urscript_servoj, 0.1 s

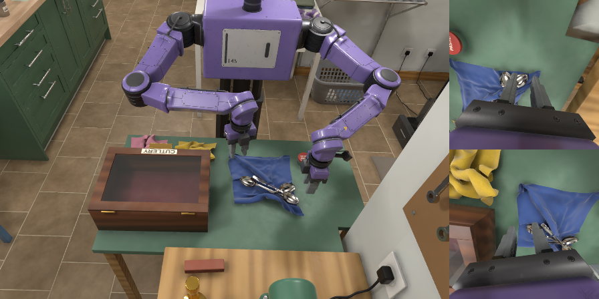R joints 73 29 96 111 -66 -114 100, 411 -36 120, 0 0 -100, -31 95 0, 34. L joints 75 44 97 93 -68 -105 -9, 536 197 101, 1 0 -100, 100 -1 1, 30. Torso joints 833. Base. Camera 1150 -117 931, -68 3 -73, 0 100 4
servoj([1.2818, 0.5077, 1.6834, 1.9345, -1.1598, -1.9955, 1.7485]) # right
rq_move(163) # right
servoj([1.3135, 0.7704, 1.6873, 1.6235, -1.1887, -1.8310, -0.1562]) # left
rq_move(174) # left
set_torso([0.833])
set_base([0.000, 0.000, 0.0000])

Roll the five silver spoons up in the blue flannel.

servoj([1.2861, 0.4885, 1.6924, 1.8856, -1.1529, -1.9938, 1.6921]) # right
servoj([1.3108, 0.7972, 1.6852, 1.6727, -1.1816, -1.8363, -0.1311]) # left
set_base([0.000, 0.000, 0.0005])
